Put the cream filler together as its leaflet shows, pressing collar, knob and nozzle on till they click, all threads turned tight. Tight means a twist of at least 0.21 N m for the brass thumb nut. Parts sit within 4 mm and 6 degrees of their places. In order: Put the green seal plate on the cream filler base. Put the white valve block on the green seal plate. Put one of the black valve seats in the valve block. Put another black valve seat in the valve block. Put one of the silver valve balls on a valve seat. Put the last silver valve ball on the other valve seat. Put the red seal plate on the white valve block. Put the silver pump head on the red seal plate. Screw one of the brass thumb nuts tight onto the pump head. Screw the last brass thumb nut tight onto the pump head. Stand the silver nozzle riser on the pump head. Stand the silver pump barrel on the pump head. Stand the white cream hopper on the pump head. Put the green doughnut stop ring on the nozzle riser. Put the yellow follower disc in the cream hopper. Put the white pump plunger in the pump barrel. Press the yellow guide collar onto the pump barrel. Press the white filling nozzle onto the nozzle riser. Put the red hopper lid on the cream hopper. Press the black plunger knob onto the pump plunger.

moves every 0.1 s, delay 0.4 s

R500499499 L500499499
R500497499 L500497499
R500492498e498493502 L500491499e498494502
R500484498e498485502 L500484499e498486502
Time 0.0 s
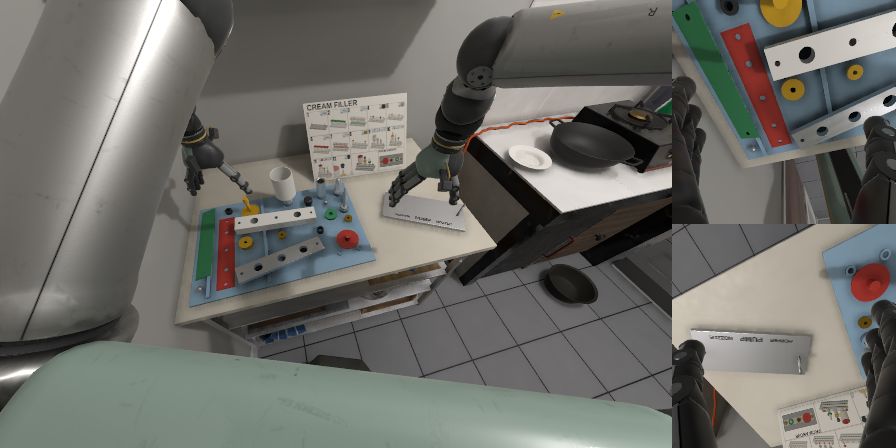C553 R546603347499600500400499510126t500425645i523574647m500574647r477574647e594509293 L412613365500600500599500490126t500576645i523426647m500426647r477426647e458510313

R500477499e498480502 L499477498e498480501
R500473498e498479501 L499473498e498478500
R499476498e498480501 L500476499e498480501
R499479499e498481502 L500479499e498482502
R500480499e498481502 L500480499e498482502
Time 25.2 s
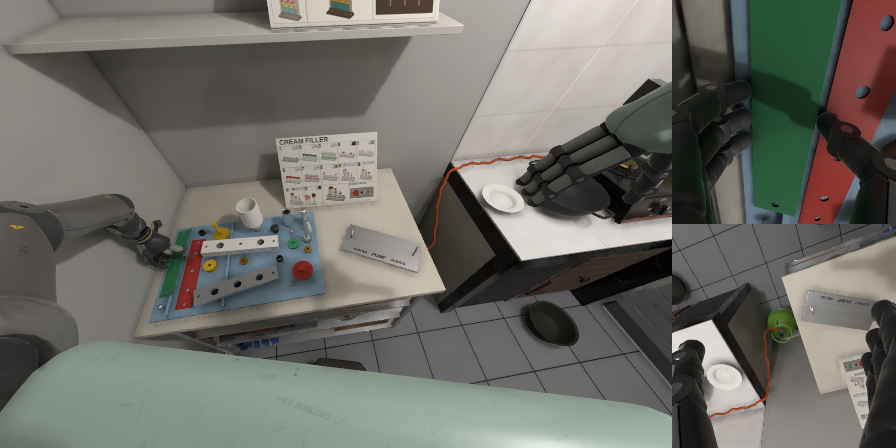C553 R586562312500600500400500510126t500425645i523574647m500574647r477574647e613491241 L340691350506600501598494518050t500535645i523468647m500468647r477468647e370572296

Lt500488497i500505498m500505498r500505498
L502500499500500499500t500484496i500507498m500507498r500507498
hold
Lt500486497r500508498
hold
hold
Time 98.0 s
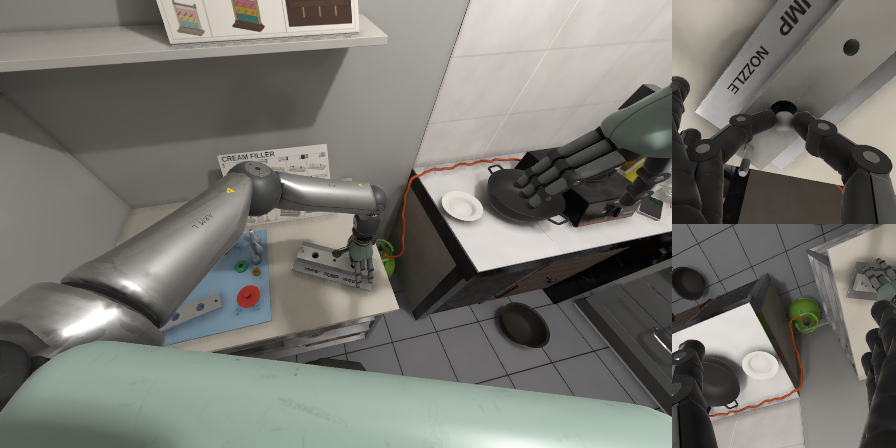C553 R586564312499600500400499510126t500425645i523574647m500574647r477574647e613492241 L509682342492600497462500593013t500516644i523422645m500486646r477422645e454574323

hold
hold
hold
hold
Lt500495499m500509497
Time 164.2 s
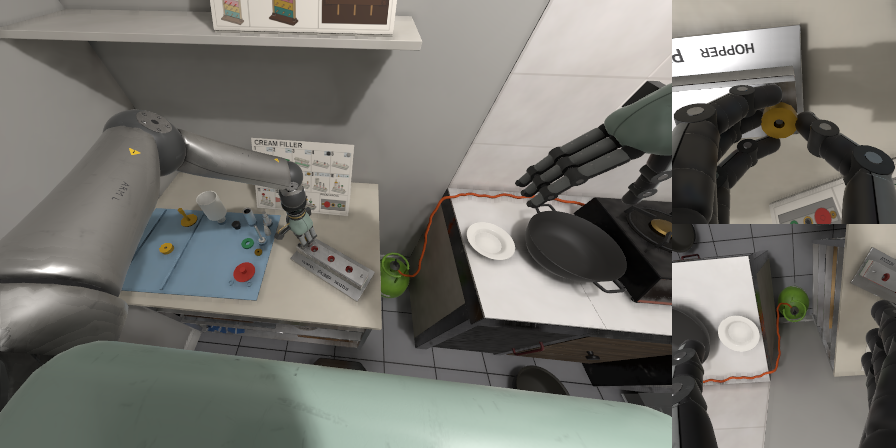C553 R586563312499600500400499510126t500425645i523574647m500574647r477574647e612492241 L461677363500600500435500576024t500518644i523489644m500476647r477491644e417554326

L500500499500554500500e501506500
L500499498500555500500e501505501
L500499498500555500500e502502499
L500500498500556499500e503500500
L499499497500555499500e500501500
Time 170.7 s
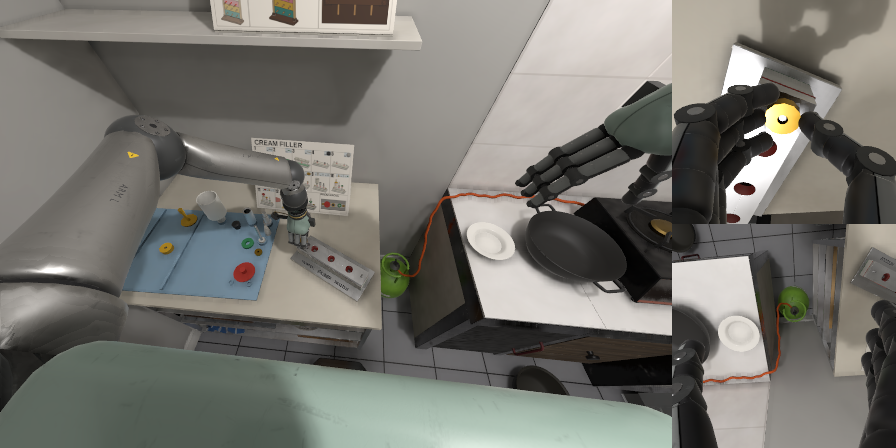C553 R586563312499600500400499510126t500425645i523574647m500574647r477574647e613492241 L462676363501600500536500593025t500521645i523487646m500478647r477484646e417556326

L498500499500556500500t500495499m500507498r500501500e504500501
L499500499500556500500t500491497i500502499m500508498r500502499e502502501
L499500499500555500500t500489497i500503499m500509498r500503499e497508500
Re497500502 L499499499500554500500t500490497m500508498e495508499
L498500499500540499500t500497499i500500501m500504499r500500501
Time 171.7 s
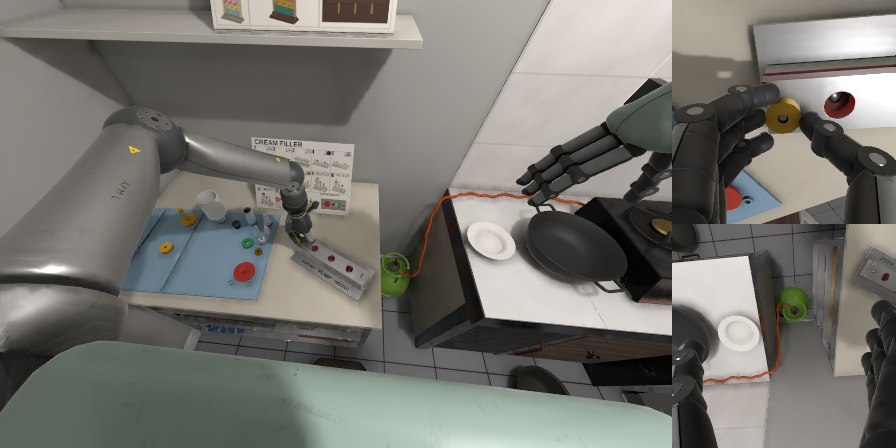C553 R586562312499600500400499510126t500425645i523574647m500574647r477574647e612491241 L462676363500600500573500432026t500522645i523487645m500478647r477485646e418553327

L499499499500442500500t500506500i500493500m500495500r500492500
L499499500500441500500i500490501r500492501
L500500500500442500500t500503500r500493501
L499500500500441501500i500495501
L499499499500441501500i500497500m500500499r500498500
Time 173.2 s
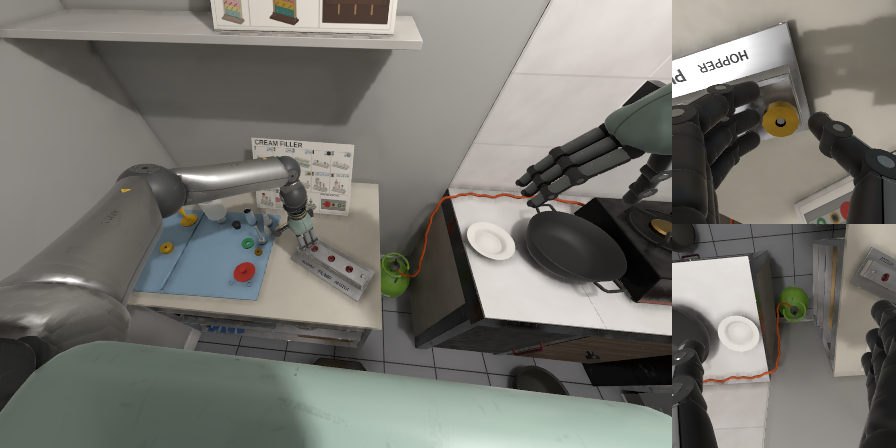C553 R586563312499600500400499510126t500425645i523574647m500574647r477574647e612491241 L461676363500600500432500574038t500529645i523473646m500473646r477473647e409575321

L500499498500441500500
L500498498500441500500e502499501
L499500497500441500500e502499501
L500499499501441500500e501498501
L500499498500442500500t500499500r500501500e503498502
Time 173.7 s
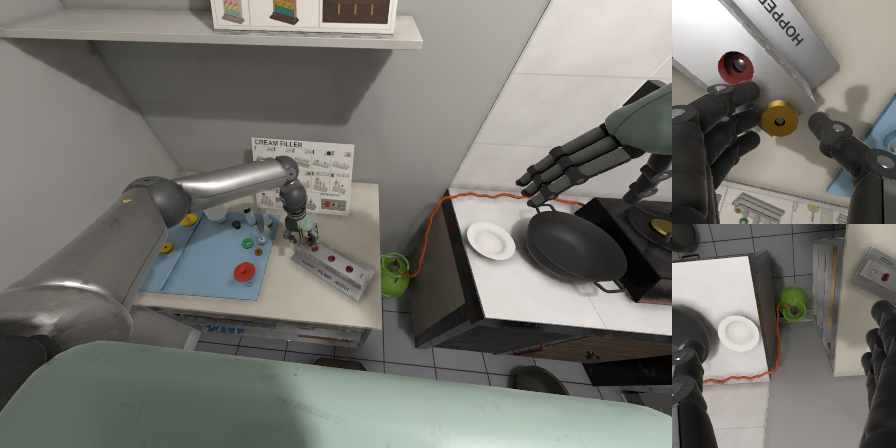C553 R587563312499600500400499510126t500425645i523574647m500574647r477574647e613491241 L461676363500600500404500472038t500529645i523473646m500473646r477473647e408580319

L500499499500442500500t500496500i500504500m500504500r500504500e503500501
L500500499500442500500t500495500i500505500r500505500
L500500499500459500500t500495500m500504500r500505500
L500499499500483500500t500495500i500505500m500504500r500505500
Lt500495500i500504500m500504500r500504500
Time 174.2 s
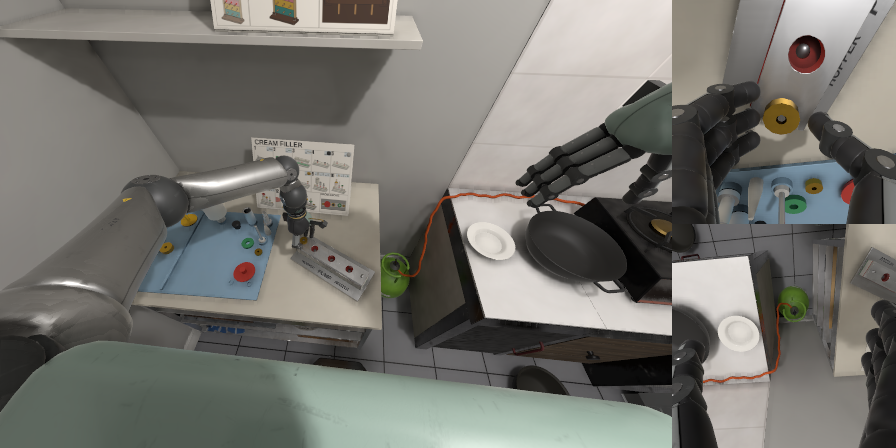C553 R586563312499600500400499510126t500425645i523574647m500574647r477574647e613491241 L462676362500600500483500401038t500529645i523473646m500473646r477474647e408580320

Lt500498500i500501500m500501500r500501500
Lt500491497i500503499m500504499r500504499
L499499499500518500500t500485494i500506498m500508498r500507498e501494502
L499499499500542500500m500508497r500506498e503482507
L499499500500555500500t500487495i500505498m500511497r500505498
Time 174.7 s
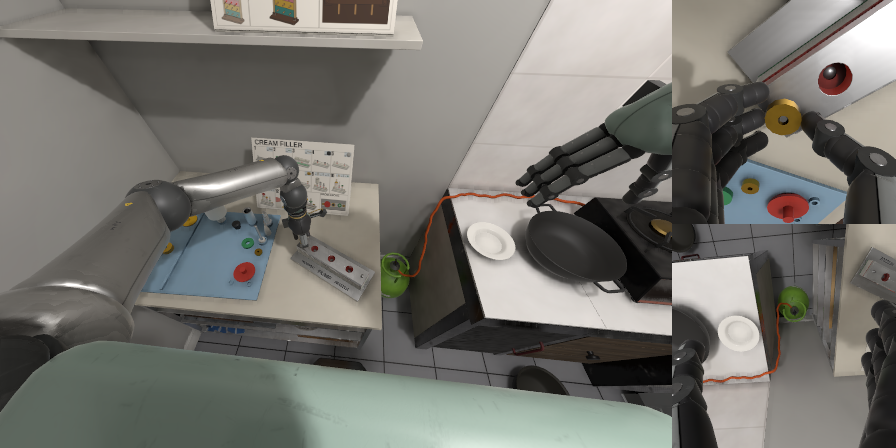C553 R586563312499600500400499510126t500425645i523574647m500574647r477574647e613491241 L462676362500600499531499405027t500522645i523480646m500478647r477481647e408582319

L499499500500558499500t500489496i500503499r500503499e503484506
L499499500500559499500t500490497i500501500r500501500
L499499500500559500500t500492498
L500499500500558500500t500493498i500499501m500509498r500498501
L500499499500557500500t500494498i500498501m500508498
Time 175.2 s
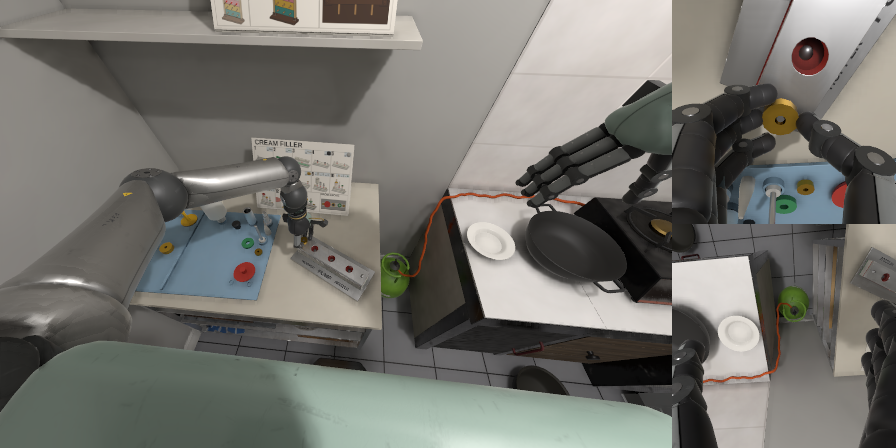C553 R586563312499600500400499510126t500425645i523574647m500574647r477574647e613491241 L462677362499600499480499402025t500519644i523486644m500477647r477487645e409577321

L499499499500557500500t500496499i500498501m500507499r500498501
L499499499499558500500t500497499i500498501r500498501
L499499499499559500500i500498501m500507499r500498501
L500499499500559500500t500498499i500498500m500506498r500498500e510485505
L500499499500559500500t500499499i500498500r500498500
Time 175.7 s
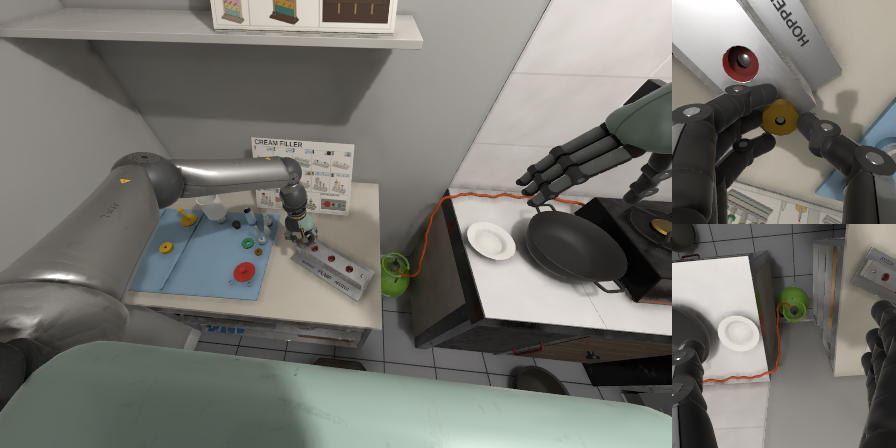C553 R586562312499600500400499510126t500425645i523574647m500574647r477574647e612491241 L461676363500600500401500485025t500519644i523486645m500476647r477487645e410570323

L500499499500559500500t500499500m500505499
L499499499500559499500t500496499m500506498e510484504
L500499499500559499500t500493498i500502500m500507498r500502500
L500499499500559500500t500491497m500508498
L500500498500558500500
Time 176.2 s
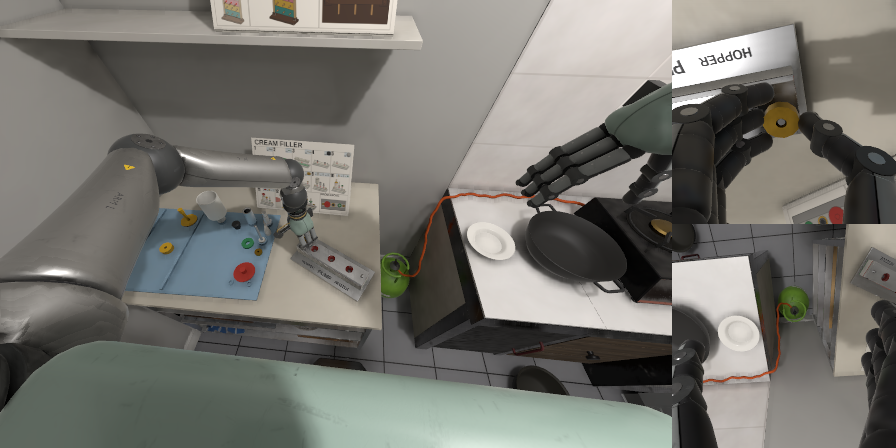C553 R586563312499600500400499510126t500425645i523574647m500574647r477574647e612491241 L462677363500600500443500582026t500521645i523483646m500477647r477484646e413563325

L500499498500558500500t500492498
L499499497500558500500t500494499m500507499e507494502
Re498500504 L499499497500556499500t500495499i500499500m500506499r500499500e501501500
L499500497500556499500t500496499m500505499e500502500
L499500497500557500500t500497499i500498500m500504498r500498500e503501501
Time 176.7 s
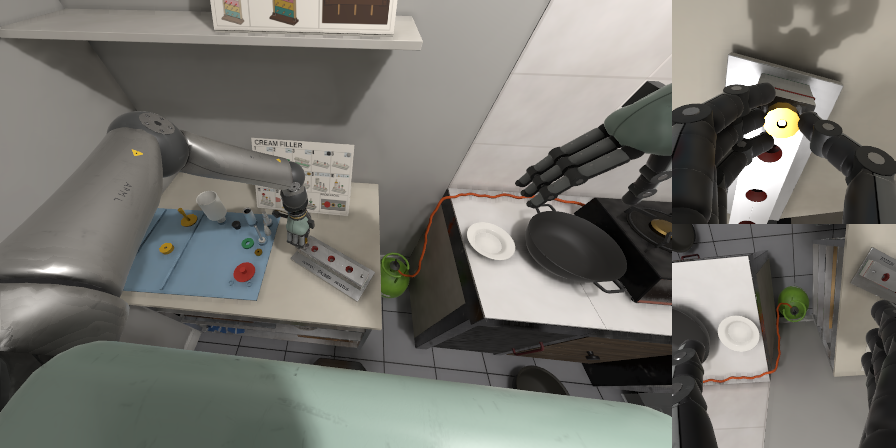C553 R586563312499600500400499510126t500425645i523574647m500574647r477574647e613491241 L462677363500600500548500588025t500520645i523484646m500478647r477485646e418555326

L498500497500556500500t500498500m500503499e503501500
L498500497500555500500t500498499i500498500r500498500e500503500
L498500497500554500500t500496499i500499500m500504499r500499500e497507500
L498500497500546500500t500497499m500503499
L498500498500527500500t500499500i500501500m500501500r500501500e502502501
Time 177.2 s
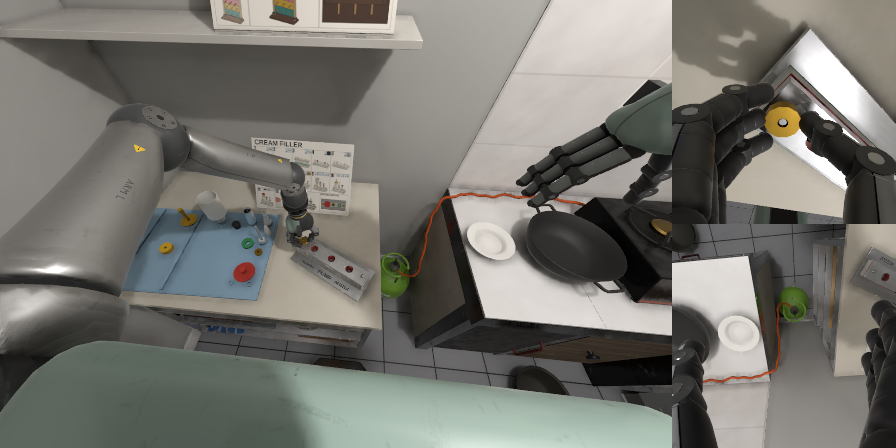C553 R586563312499600500400499510126t500425645i523574647m500574647r477574647e613491241 L462676363500600500600500498026t500521645i523483646m500478647r477484646e420552327

L498499499500501500500t500501500i500501500m500499500r500501500
L499500499500471500500i500499500r500499500
L499500499500449500500t500502500m500499500e487524497
L499499500500442500500i500498500m500499500r500498500
L498499501500442500500t500504500i500495500m500496500r500495500
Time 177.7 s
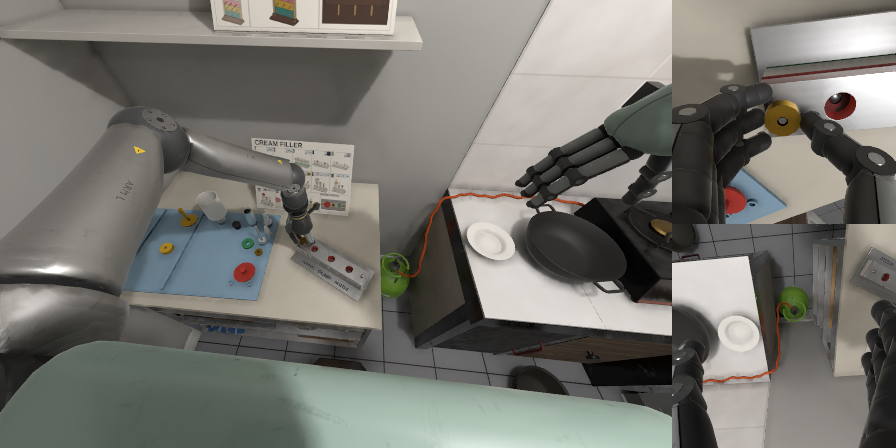C553 R586563312499600500400499510126t500425645i523574647m500574647r477574647e613492241 L462677363500600500573500431027t500522645i523482646m500478647r477483646e420553327

L499499501501442500500t500507500i500493501m500494500r500492501
L500500499500441500500i500493501m500496500r500492501
L500499499500441500500t500503499m500499499
L499499500500443500500t500500499
L499499500500443500500m500501500
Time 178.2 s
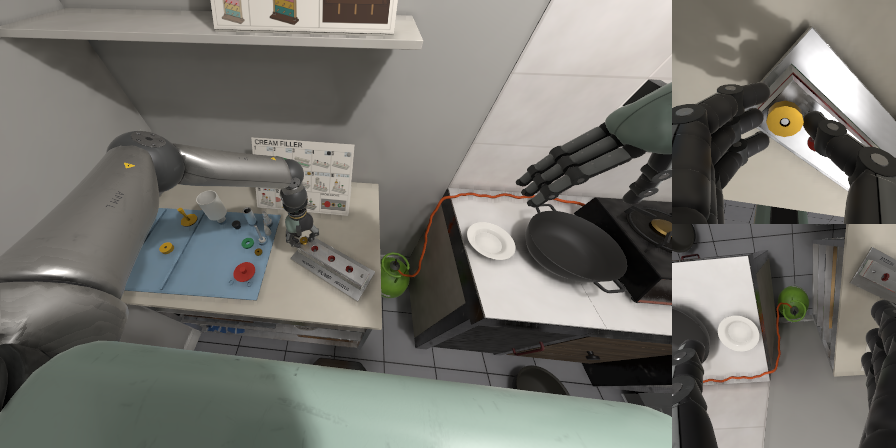C553 R587563312499600500400499510126t500425645i523574647m500574647r477574647e613491241 L462677363500600500598500520034t500525646i523479646m500474647r477480646e414562325

L498500499500444501500i500499500r500499500e502508499
L499500499500442501500
L500499499501442500500
L499500498500442500500
L498499499500442500500
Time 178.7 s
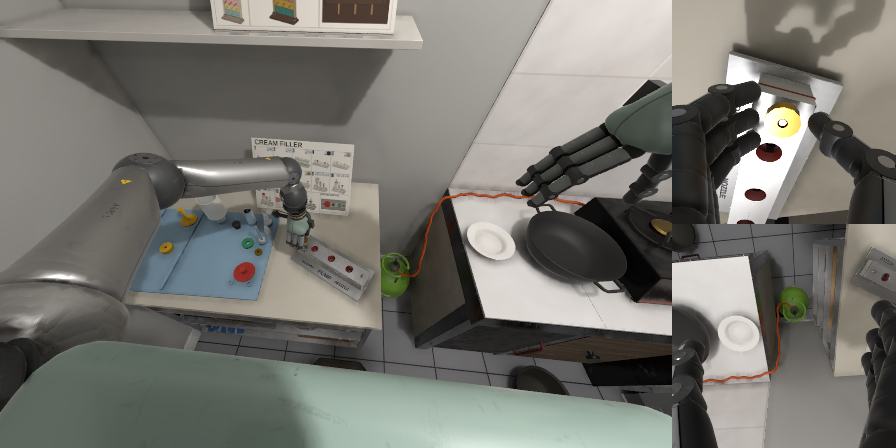C553 R586563312499600500400499510126t500425645i523574647m500574647r477574647e613491241 L462677363500600500526500597039t500529645i523474647m500472646r477474647e410570323

L499499499500441500500
L499500498500441500500e501511497
L499500498500442500500
L499499499500441500500
L499499498500440500500e501506498
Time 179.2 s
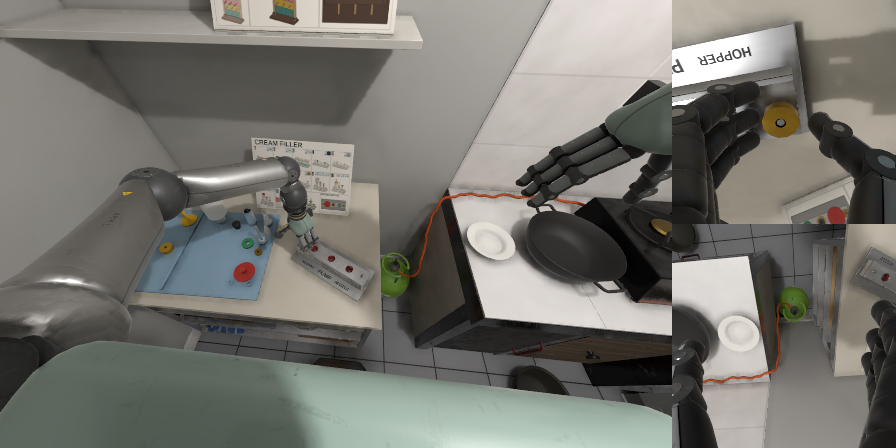C553 R586563312499600500400499510126t500425645i523574647m500574647r477574647e613491241 L462677363500600500433500574039t500529645i523473647m500473647r477473647e409576321

L500499498500441500500e502497502
L500499499501441500500e502497502
L500499498500441500500e503500501
L500499498500441500500e503499501
L500500499500441500500t500498500i500503500m500503500r500503500e503500501
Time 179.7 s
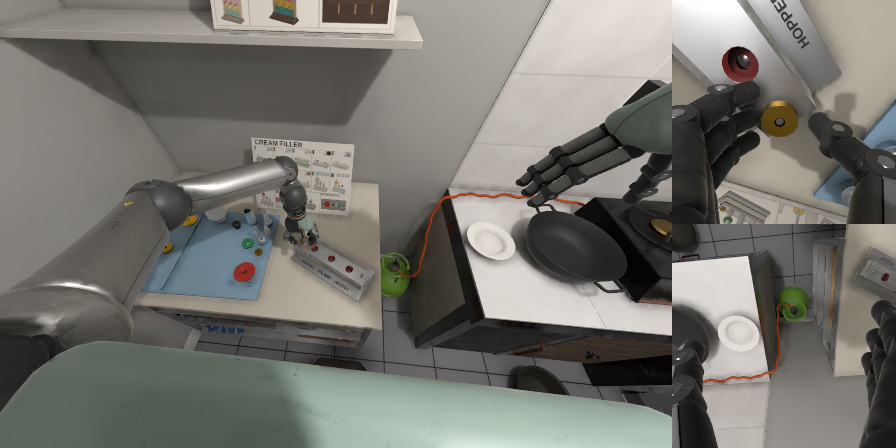C553 R586563312499600500400499510126t500425645i523574647m500574647r477574647e613491241 L461677363500600499408500461038t500529645i523473647m500473647r477473647e408582319

L500499499500442500500t500495500i500505500m500505500r500505500
L500499499500449500500i500505500m500505500r500505500
L500500499500471500500t500495500i500505500m500505500r500505500
Lt500495500i500504500m500505500r500504500
L499499498t500498500i500501500m500501500r500501500
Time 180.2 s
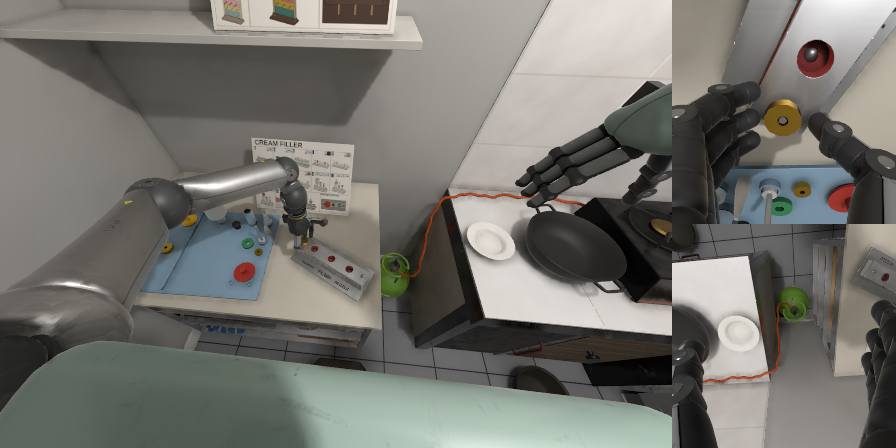C553 R586563312499600500400499510126t500425645i523574647m500574647r477574647e613492241 L462677363500600500495500400036t500528645i523474647m500474647r477474647e408581319

Lt500489496i500505498m500506498r500505498
Lt500481492i500510497m500511496r500510497
L499500499500507500500i500509497m500512496r500509497e503493504
L499499500500529500500t500485494m500513496e503484507
L498498501501550500500t500488496i500502500r500502500
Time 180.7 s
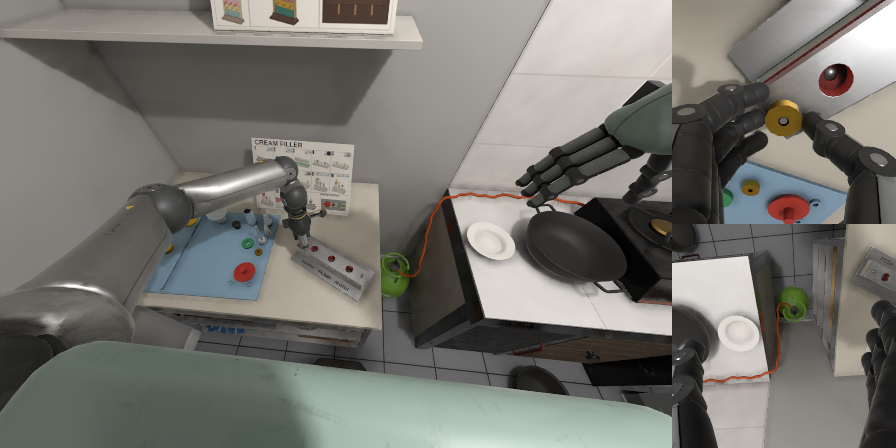C553 R586563312499600500400499510126t500425645i523574647m500574647r477574647e613492241 L462677362500600499531499405027t500523645i523480647m500478647r477480647e408584318

L498499501500558500500t500490497i500499501m500512497r500499501
L498499500500560500500t500492498m500511498e504485506
L499499500500559499500t500493498i500498501m500510498r500498501
L499499500500559500500t500495499i500497501m500509498r500497501
L499499500500557500500t500497499i500497501m500508498r500497501
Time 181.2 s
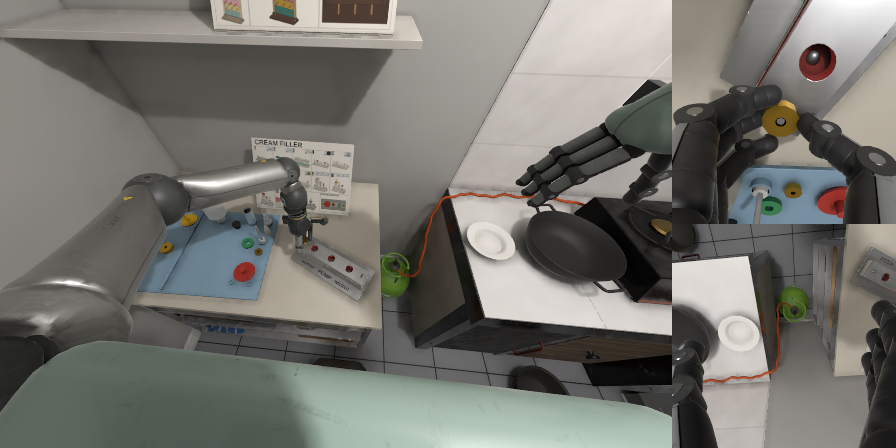C553 R586563312499600500400499510126t500425645i523574647m500574647r477574647e612491241 L462677362500600500480500402024t500519643i523489644m500477647r477489644e408579320

L499499499499557500500t500498500i500496501m500507498r500497501
L499499499499557500500t500499500r500497501
L499499499500558500500
L499499499500560500500m500506498
L498499499500559500500r500499500
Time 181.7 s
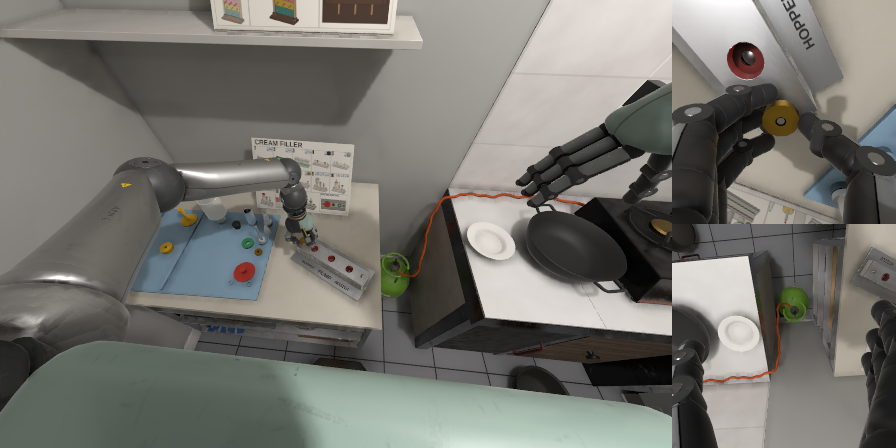C553 R586563312499600500400499510126t500425645i523574647m500574647r477574647e612491241 L461677363500600500403500474025t500520644i523486645m500477647r477486645e409572322

L498500498500558500500e508485504
L499500499500559500500m500507498
L499499499500558500500t500497499m500508498r500501500
L499499499500558500500t500496499i500501500e511484503
L499499499500559500500t500495499m500508498
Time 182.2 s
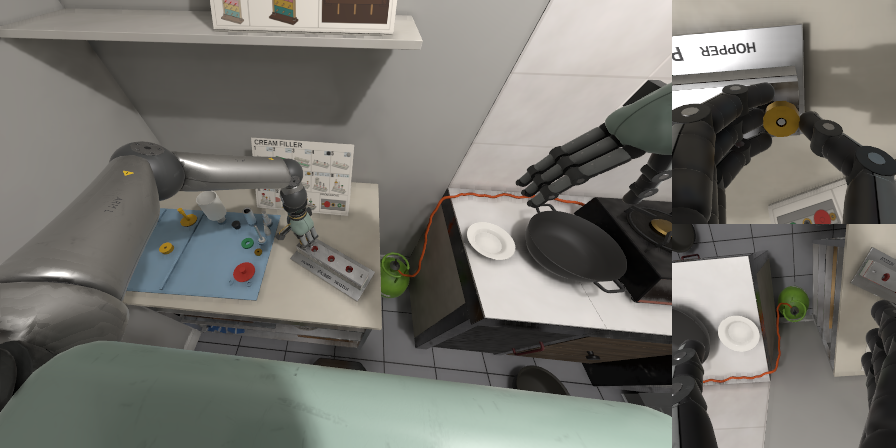C553 R586563312499600500400499510126t500425645i523574647m500574647r477574647e612491241 L462677363500600500434500575026t500521645i523484646m500477647r477483646e412566324

L499499499500559500500
L499499498500557500500
L498499498500556499500t500496499m500506499
Re499500503 L498499498500556499500i500499500e504497501
L499499498500556500500t500497499m500505499r500499500e501503501
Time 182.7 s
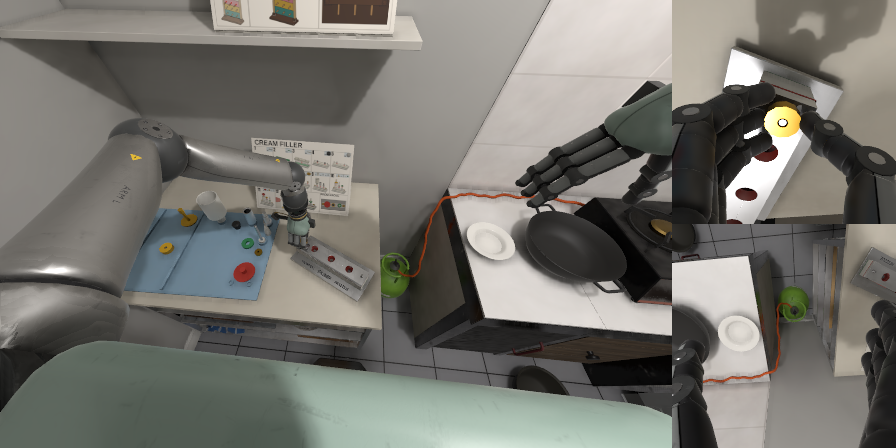C553 R586563312499600500400499510126t500425645i523574647m500574647r477574647e612492241 L462677363500600500539500592026t500521645i523484646m500478647r477484646e417557326

L499500498500555500500t500497499e501504501
L499500498500557500500t500497499i500499500m500504499e501504500
L499499498500555500500m500505499e496509499
L498499498500552500500m500504499e495510500
L498500498500538499500t500499499m500502499
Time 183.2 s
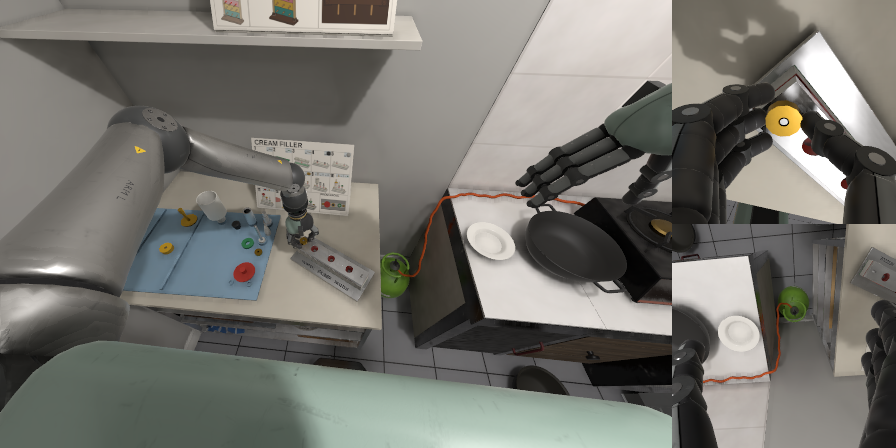C553 R586563312499600500400499510126t500425645i523574647m500574647r477574647e613492241 L462677363500600500598500521026t500522645i523484646m500479647r477484646e420553327

L499500499500516500500t500501500m500500499
L499499499500486500500m500499500r500499500
L500499499500458500500t500501500i500499500
L499499500500444500500t500501500i500498500m500499500r500498500
L499499501500441500500t500503500i500497500m500498500r500497500
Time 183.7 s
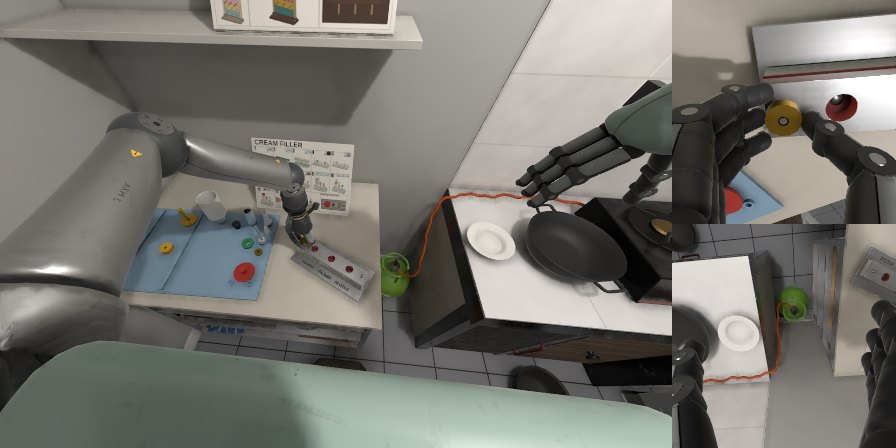C553 R586563312499600500400499510126t500425645i523574647m500574647r477574647e612491241 L462677362500600500573500431027t500523645i523483646m500478647r477483646e418555326

L500499500501440500500t500506500i500493500m500495500r500492500
L499499500501441500500i500492501r500492501
L499499500500441500500t500503500
L499500499500441500500m500499499r500497500
L499500499500442500500
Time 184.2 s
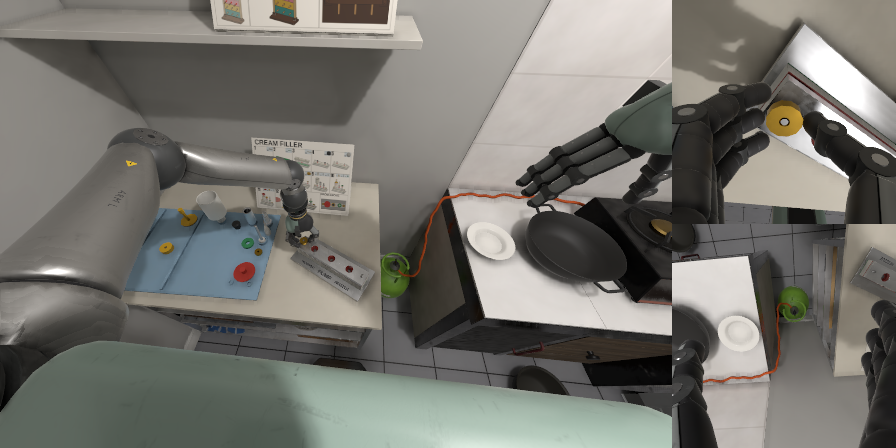C553 R586563312499600500400499510126t500425645i523574647m500574647r477574647e613491241 L462677363500600500600500509032t500525645i523481646m500476647r477481646e414561325

L499499499500442500500i500499500
L499499500500441500500
L499499499500441500500e499510497
L499499499500442500500
L499499499500441500500
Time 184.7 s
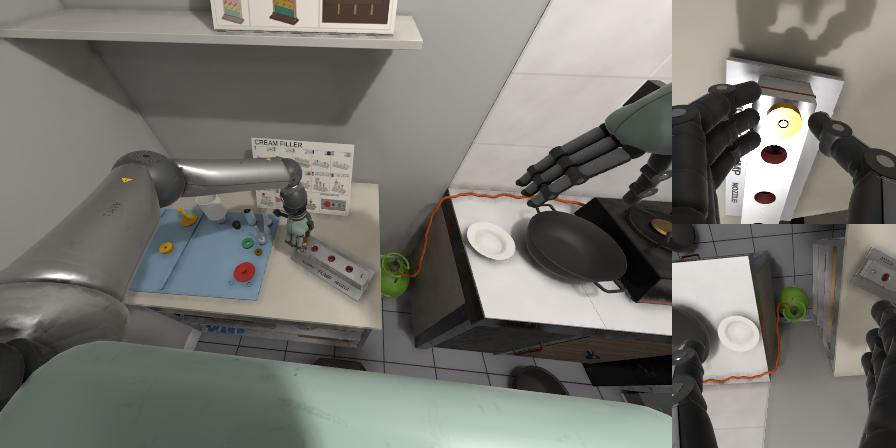C553 R586563312499600500400499510126t500425645i523574647m500574647r477574647e612491241 L462677363500600500535500594039t500529645i523474647m500473647r477474646e410569323

L499500498500442500500
L499500498500442500500
L498499498500440500500
L499499499500441500500
L500499499500443500500e503501501
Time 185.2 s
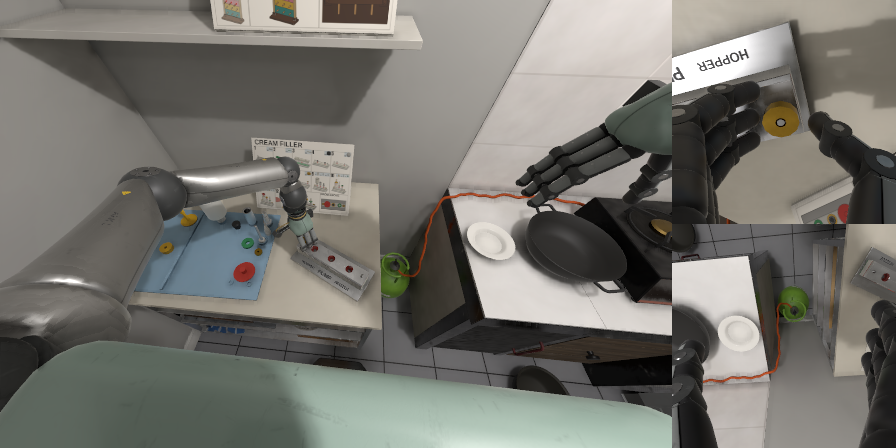C553 R586563312499600500400499510126t500425645i523574647m500574647r477574647e612491241 L462677363500600500431500573039t500529645i523473647m500473646r477473646e408576321

L500500498500443500500e503497502
L500499498500443500500e503498502
L500499498500443500500e503500501
L500499499500441500500e502501500
L500499498500441500500t500498500i500501500e502499501
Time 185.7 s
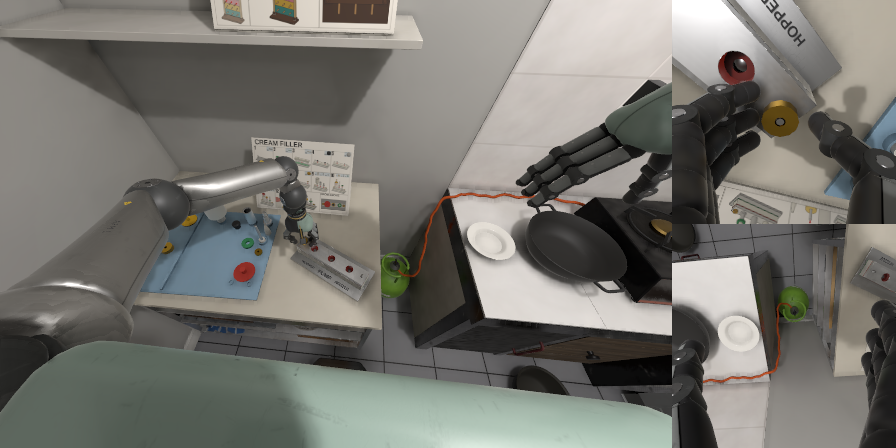C553 R587563312499600500400499510126t500425645i523574647m500574647r477574647e613491241 L462677363500600500405500470039t500529645i523473647m500472646r477473646e408581319

L500499498500441500500t500495500i500505500m500504500r500504500e502500501
L500499499500441500500t500494500
L500499499500458500500t500494500i500505500m500505500r500505500
L499500499500483500500t500495500i500505500m500505500r500504500
L499499499m500505500r500504500
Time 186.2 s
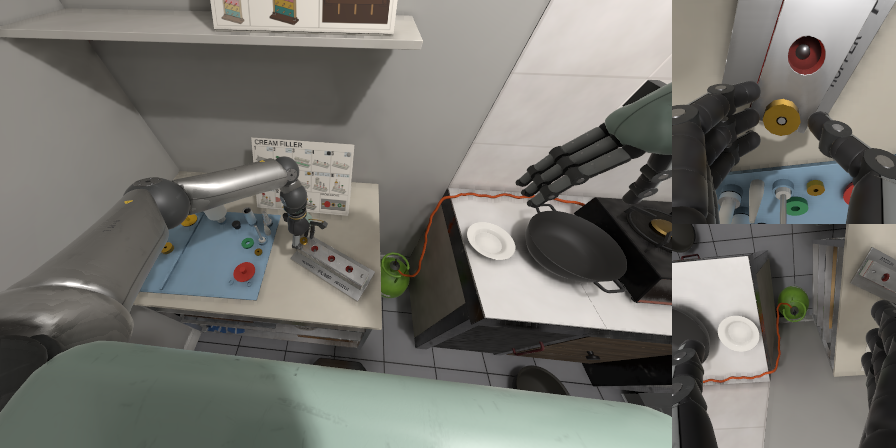C553 R586563312499600500400499510126t500425645i523574647m500574647r477574647e613491241 L462677362500600500482500402038t500528645i523474647m500473646r477473646e408581319

Lt500497499i500501500m500501500r500500501
Lt500490497i500503499m500504499r500503499
L499499499501518500500t500485494i500506498m500507498r500505498e502489505
L499499499500542500500t500487495i500505498
L498499500500555500500t500490496m500508498e504483507
